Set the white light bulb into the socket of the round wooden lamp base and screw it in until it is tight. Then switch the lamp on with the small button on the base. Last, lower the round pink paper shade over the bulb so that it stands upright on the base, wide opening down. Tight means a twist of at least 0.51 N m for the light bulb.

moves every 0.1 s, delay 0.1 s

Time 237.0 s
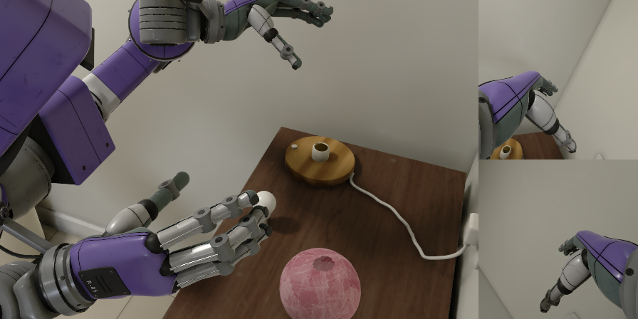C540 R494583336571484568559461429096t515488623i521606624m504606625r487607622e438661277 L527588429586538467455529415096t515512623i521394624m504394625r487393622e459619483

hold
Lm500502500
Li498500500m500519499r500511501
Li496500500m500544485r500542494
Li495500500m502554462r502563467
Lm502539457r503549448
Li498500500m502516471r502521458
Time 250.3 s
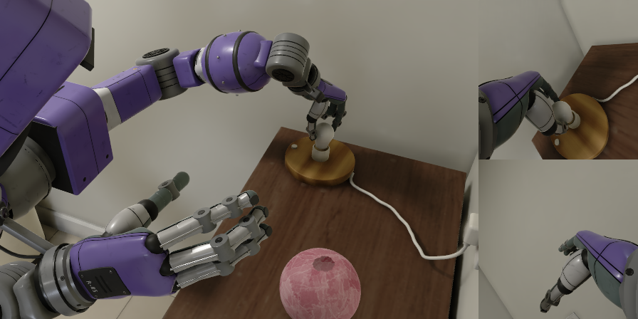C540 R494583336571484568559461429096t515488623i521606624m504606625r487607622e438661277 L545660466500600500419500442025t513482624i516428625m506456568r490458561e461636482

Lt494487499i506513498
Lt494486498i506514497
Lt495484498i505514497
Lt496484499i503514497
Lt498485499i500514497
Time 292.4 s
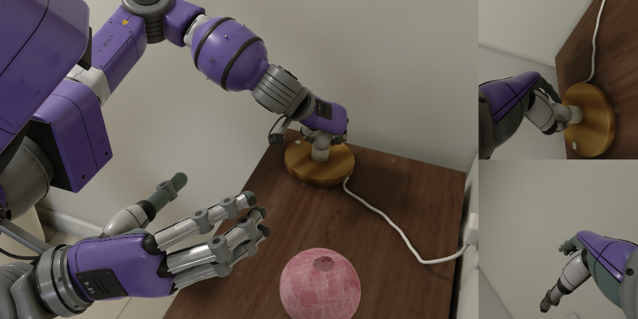C540 R494583336571484568559461429096t515488623i521606624m504606625r487607622e438661277 L545665463505586551400501508016t515476623i519434625m506455562r490457556e458601479

L500506504500511500500t502469489i501527488
L499503501500510500500t502482493i501514494
L499505501500509500500
L500500500500498500500t499508505i496488506m500501512r500503510
Lt499504504i497491505
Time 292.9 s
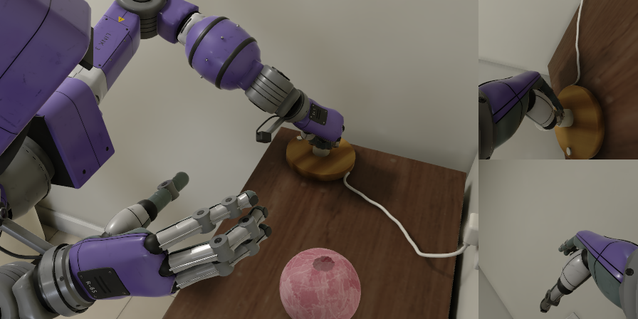C540 R494583336571484568559461429096t515488623i521606624m504606625r487607622e438661277 L545668464513586550403500524000t516459621i518450621m506456563r490457556e454599480

Lt499502503i498494504
Lt499496501i500502501
Lt500495500i501505500
L501500500500499500500t500495500i501507500
L501500500500493500500t500492497i501508497m500500499
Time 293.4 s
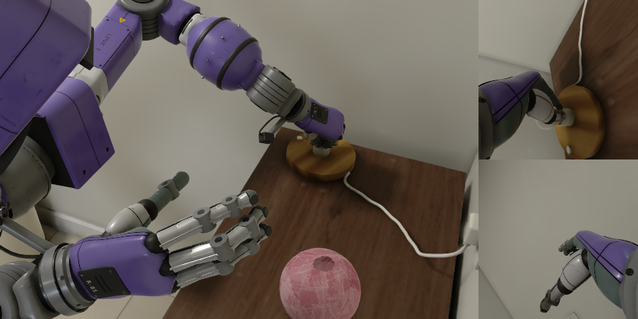C540 R494583336571484568559461429096t515488623i521606624m504606625r487607622e438661277 L545667464510586550402500519000t516461625i516445626m506456574r490460566e455600480

L502500500500488500500t501483494i503515494m500500497r500500498
L502500500500488500500t501482493i503515493r500500497
L501500499500490500500t501485494i502514494m500500498
L500500499500493500500t500498498i499503498r500500499
L500500500500496500500t499518501i498483501m500500502r500500502
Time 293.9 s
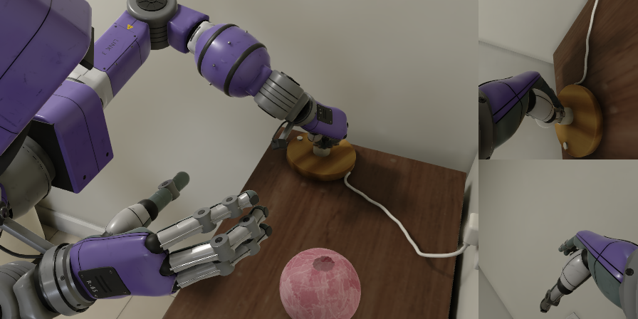C540 R494583336571484568559461429096t515488623i521606624m504606625r487607622e438661277 L545667464501586551400500501000t516457624i517448625m506456571r490460563e459604480

Lt500526501i498472501m500500503r500500503
Lt499528501i498474501
Lt500517499i499485499
hold
hold
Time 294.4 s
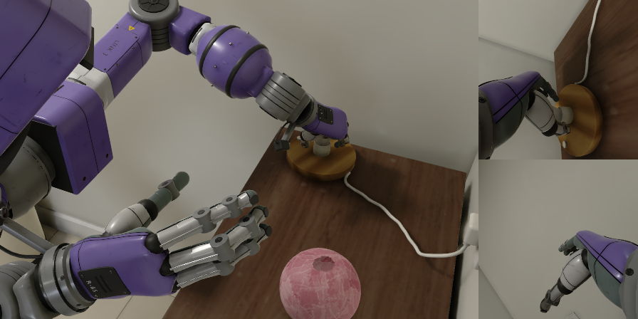C540 R494583336571484568559461429096t515488623i521606624m504606625r487607622e438661277 L545667464500586551400500499035t515487624i515419625m506456574r490460566e460605480

Lt500501500
hold
hold
L502495504500493500500t500498500i500501500
L504490509500486500500t500494500i500506500m500500499
L505489510500483500500t500498500i500502500m499500500
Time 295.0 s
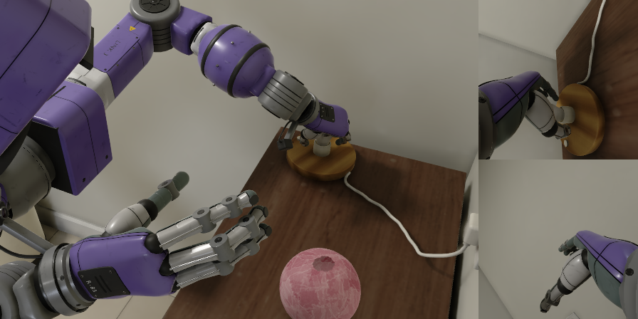C540 R494583336571484568559461429096t515488623i521606624m504606625r487607622e438661277 L545666465497586551400501492036t515488624i515418625m506456574r490460566e461605479

L504489510500483500500t500495500i500505500m499500500
L503490508500483500500t500501500i500498500m500500501
L503493506500482500500
L503496503501482500500
L502498502501482500500
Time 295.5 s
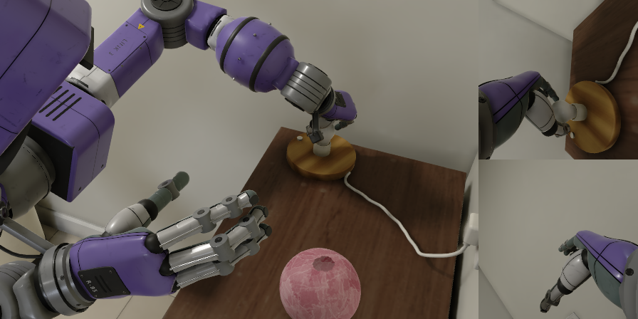C540 R494583336572484568559461429096t515488623i521606624m504606625r487607622e438661277 L547661469481586547408500462033t515486624i515420625m506456574r490460566e468600473

L501500501500483500500
L501500501500484500500
L501500500500490500500
hold
hold
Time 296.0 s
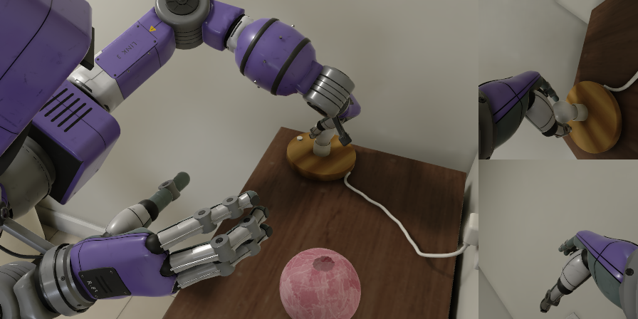C540 R494583336572484568559461429096t515488623i521606624m504606625r487607622e438661277 L547661469469586541420500440033t515486624i515420625m506456575r490460566e476596464

L500500500500500500500
hold
hold
hold
L500500501t500497500i500503500
Lt500495500i500505500
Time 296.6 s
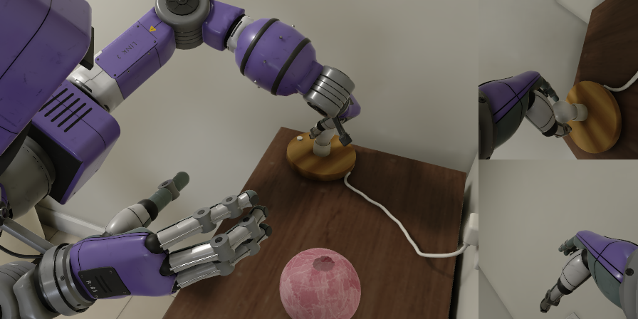C540 R494583336571484568559461429096t515488623i521606624m504606625r487607622e438661277 L547661469469586541420500440033t515486624i515420625m506456575r490460566e476596464

Lt500495500
Lt500496500i500504500
Lt500496500i500504500
Lt500501500i500504500
Lt500499500i500501500
Lt501493499i501506499m500500499r500500499
Lt501486498i502512498m500500497r500500497
Lt501483496i502516496
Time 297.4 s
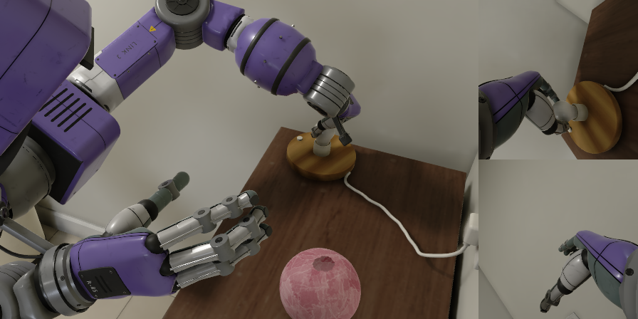C540 R494583336571484568559461429096t515488623i521606624m504606625r487607622e438661277 L547661469469586541420500440024t515481624i515427625m506456574r490460565e476596464

Lm500500497r500500497
L500502500t501483496i501517496m500500497r500500497
L500503500500501501500m500500497
L499503500500506501500m500500497r500499497
L498503500500512500500t502483497m500500497
L498503500500516500500m500500497r500499497
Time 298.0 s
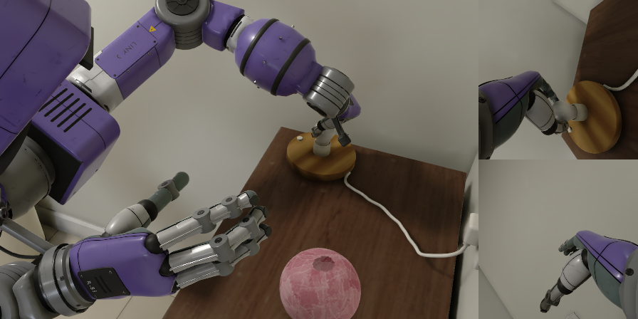C540 R494583336571484568559461429096t515488623i521606624m504606625r487607622e438661277 L547661469470585542418500443023t515480624i514428625m506456568r490460560e475596465

L498503500500517500500
L499503499500518500500t498484497i503518496m500500497r500499498
L499503500500518500500e483512518
L498504501500518501500
L498504500500517501500t497485497m500499499r500499499
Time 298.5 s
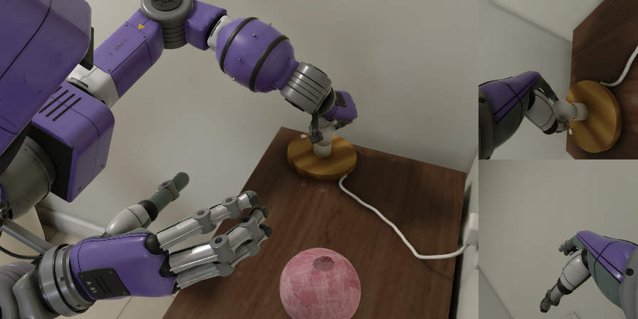C540 R494583336571484568559461429096t515488623i521606624m504606625r487607622e438661277 L547661469484586549405500469022t517478624i514427625m506456564r490458556e467601474

L498503500500517500500
L499503500500518500500
L499504499500518500500
L499504499500518500500
L498504500500518501500
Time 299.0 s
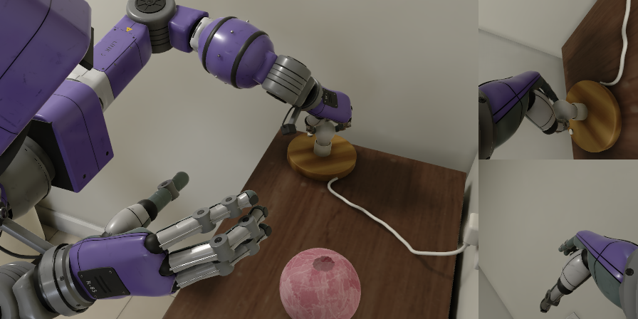C540 R494583336571484568559461429096t515488623i521606624m504606625r487607622e438661277 L546661469499586552400500498023t517478624i514426625m506455563r490457555e458606481

L498504501499517501500
L498503502499517500500
L498504501500518500500t495486497i504519496
L498504501500518500500
L498504501500519501500
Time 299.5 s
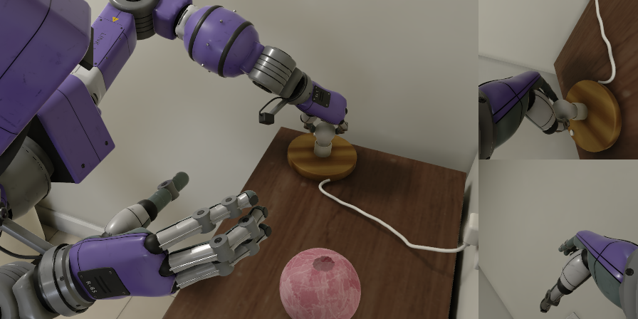C540 R494583336571484568559461429096t515488623i521606624m504606625r487607622e438661277 L546661469514586550404500527022t518478624i514426625m506455563r490457555e451600482

L498504502500518501500t494487497
L499504502500518500500
L499504502499518500500t492487497
L498504502500518501500
L498504503500518501500
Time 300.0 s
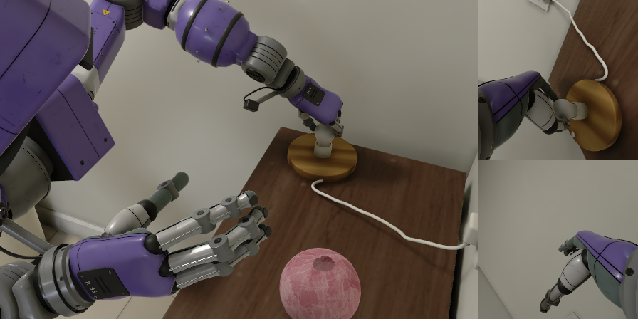C540 R494583336571484568559461429096t515488623i521606624m504606625r487607622e438661277 L546661469528586543416500554022t518477623i514425626m506455563r490457555e446595482

L498504502500518500500
L498504502500518500500t499489498
L498503501500518501500t503488498i502516496
L499502501500517501500t507489498
L499500501500516500500t505497500i499501500
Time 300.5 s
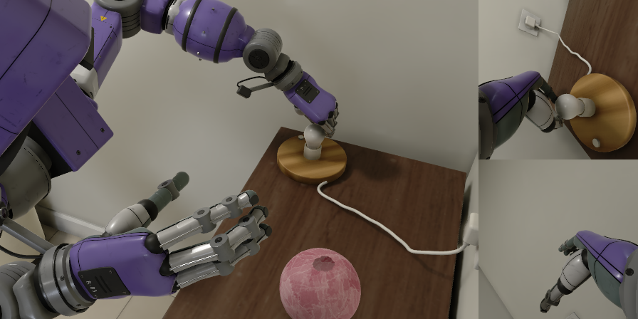C540 R494583336571484568559461429096t515488623i521606624m504606625r487607622e438661277 L546662469540586533436500577002t511466621i517443622m506455563r490457555e442603486

L500500501500510500500t503500501i499498502
L500500500500504500500t501503502i499496502
Lt500501501i499500501r500500501
Lt500497500i500504500
Lt501493498i501507498
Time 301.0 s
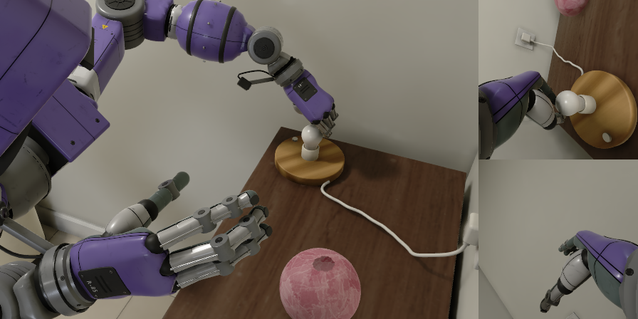C540 R494583336571484568559461429096t515488623i521606624m504606625r487607622e438661277 L546662469544586526449500586000t516464622i516442623m506455563r490457556e442608488

Lt499503502i499496502m500501512r500503510
Lt499502503i499497503
Lt499512502i498489502m500500506r500501506
Lt500514500i499487500m500500502r500500502
Lt500518500i499482500
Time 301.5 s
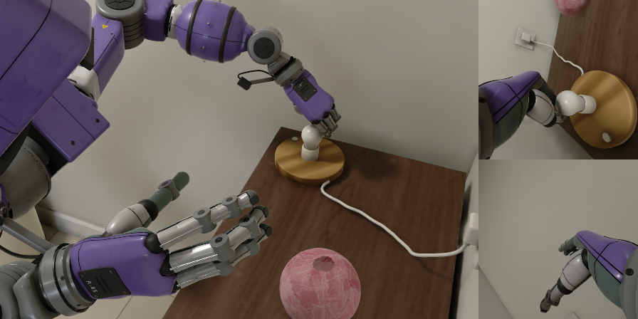C540 R494583336571484568559461429096t515488623i521606624m504606625r487607622e438661277 L546662469544586526449500586002t515466625i516441626m506456573r490460565e442608488

Lt500518500i500482500
Lt500514500i500486500
hold
hold
hold
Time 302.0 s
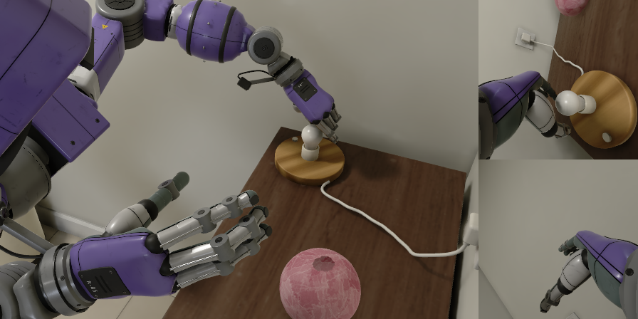C540 R494583336571484568559461429096t515488623i521606624m504606625r487607622e438661277 L546662469544586526449500586038t515490624i515416626m506457574r490460566e442608488

L498500499
L494499497
L489498495
L487498494500498500500
L487498493500495500500
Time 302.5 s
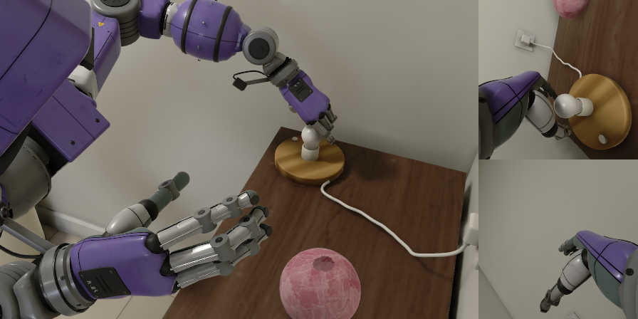C540 R494583336571484568559461429096t515488623i521606624m504606625r487607622e438661277 L542662468544586526449500586040t515491624i515416626m506457574r490460566e440607488

L490499495500490500500
L494499496500486500500
L498499498500482500500
L501499498500481500500t500496500i500503500
L501500497500482500500e518458470
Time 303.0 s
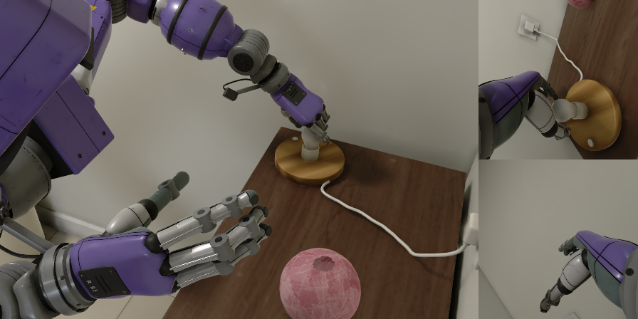C540 R494583336572484568559461429096t515488623i521606624m504606625r487607622e438661277 L539661466537586537430500571040t515491624i515416626m506457574r490460566e438593483

L501501496499483500500t500499500i500500499e511483486
L502500498499482500500t500499500i500501500
L502500500499481499500t501492500i501508500m500500499r500500499
L502500499500480499500t500499500i500502500m500499500r500499500
L502499499500481500500t500501500r500500501
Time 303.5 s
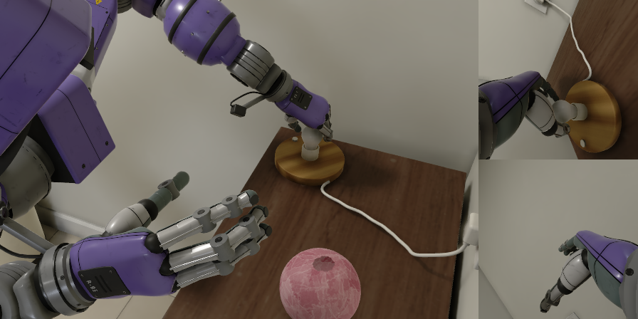C540 R494583336571484568559461429096t515488623i521606624m504606625r487607622e438661277 L539661466523586546411500545030t515484624i515422625m506457574r490460566e444585477

L502499500500483500500m500500501r500500501
L501500500500485500500
L501500500501491500500
hold
L500500500500499500500
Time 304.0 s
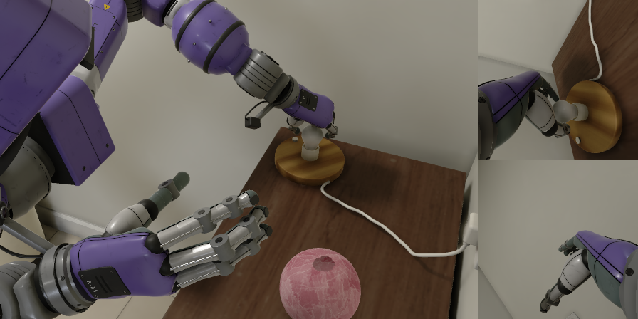C540 R494583336571484568559461429096t515488623i521606624m504606625r487607622e438661277 L539661466511586550403500522034t515487624i515420625m506456575r490460566e448590478

hold
hold
L500501499
Lt500496500i500503500
Lt500494500i500505500
Li500505500
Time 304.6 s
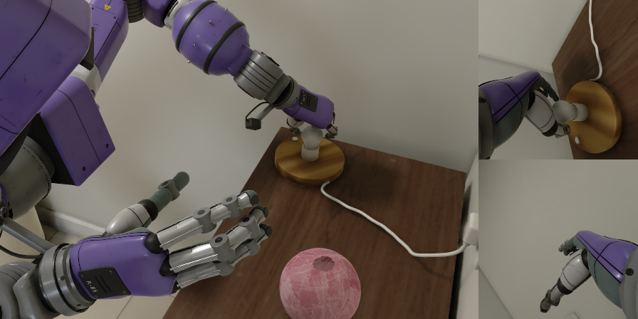C540 R494583336571484568559461429096t515488623i521606624m504606625r487607622e438661277 L539661465511586550402500522033t515486624i515420625m506456575r490460566e449590478

Lt500496500i500505500
Lt500496500i500505500
Lt500501500i500500501
Lt501488498i501511498m500500498r500500498
Lt502475494i503524494m500500497r500500497
Lt503466489i505532488m500500497r500500497
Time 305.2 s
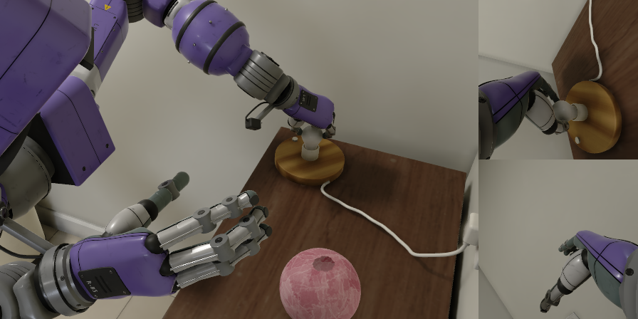C540 R494583336571484568559461429096t515488623i521606624m504606625r487607622e438661277 L539661465511586550402500522024t515480624i515427625m507456573r490460565e449590478

Lm500500497r500500497
L500501499t503466489i504533488m500500497r500500497
Lm500500497r500500497
Lm500500497r500500497
hold
Lm500500497r500499497
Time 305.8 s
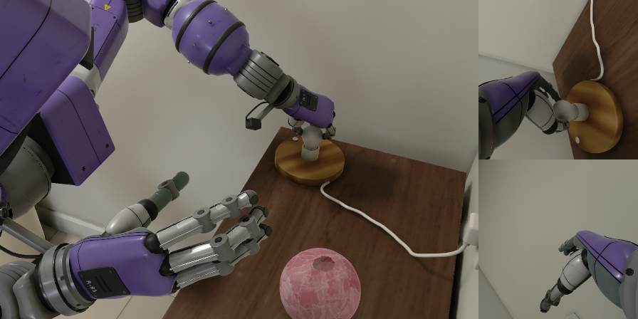C540 R494583336571484568559461429096t515488623i521606624m504606625r487607622e438661277 L539661465511586550402501521022t516479624i519428625m507456567r490460559e449590478

L499507499
L499511499m500500497r500499498
L499513499
L500514500t504466488m500499498r500499499
hold
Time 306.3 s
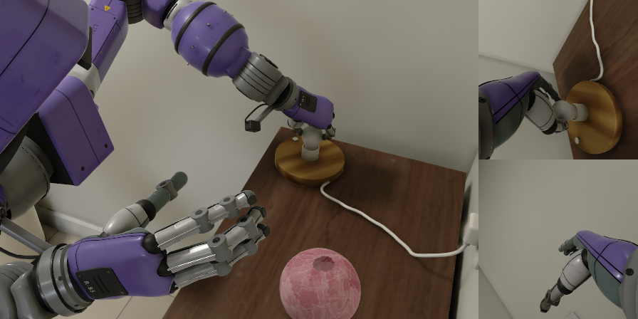C540 R494582336571484568559461429096t515488623i521606624m504606625r487607622e438661277 L539661465512585551402502521022t514479624i518428625m507456563r490458556e449591479

L499513500499502502500
L499513501499505502500
L499513501499509502500
L499513501499510502500
L499513501499511502500
L499513501499511502500
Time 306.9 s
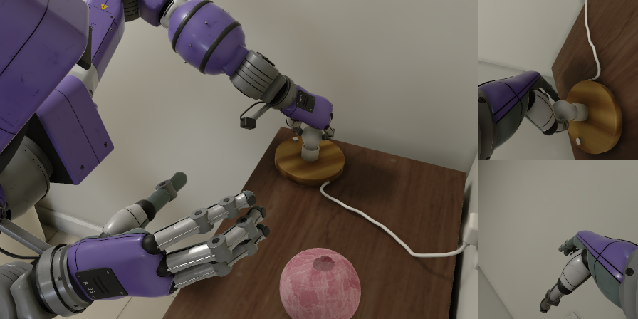C540 R493582336571484568559461429096t515488623i521606624m504606625r487607622e438661277 L539661465517585550404502529023t516479624i517427625m507455563r490458556e447590479

L499513501499512502500
L500512501499512502500
L500512500499512502500
L500513501499512502500
L499513501500512501500
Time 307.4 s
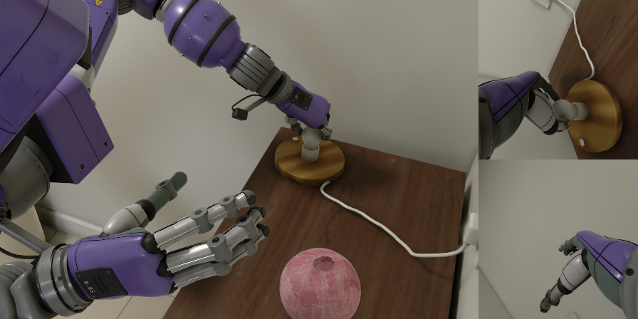C540 R493582336571484568559461429096t515488623i521606624m504606625r487607622e438661277 L539661465524585546411501545022t519478623i517426626m507455563r490458556e444586477

L499513502500512501500
L499513501499511501500
L500512501499512502500
L500513502499512501500
L500512503500511501500
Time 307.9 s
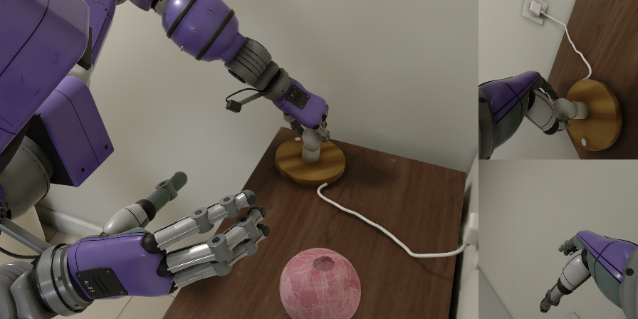C540 R493582336571484568559461429096t515488623i521606624m504606625r487607622e438661277 L539661465532585541420500560021t521476623i516425626m507455563r490458556e445578472

L500512503499512501500
L500513502500512501500
L500512503499511501500
L500512504499508501500
hold
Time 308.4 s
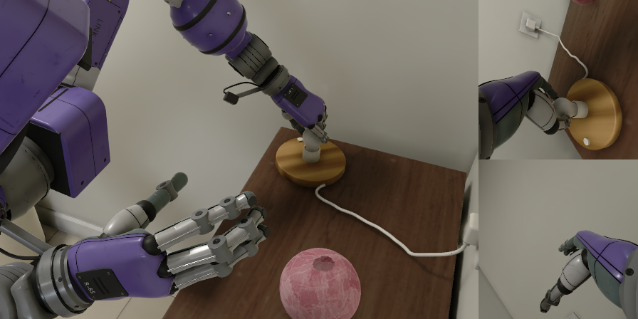C540 R493582336571484568559461429096t515488623i521606624m504606625r487607622e438661277 L539661466538585536431501572020t523474622i516424626m507455563r490458556e455568456

L500512502500503501500t495472492i504538487r500499500
hold
L500512502500501501500
L500513501500496501500e494510518
L501513501499491501500e485516530
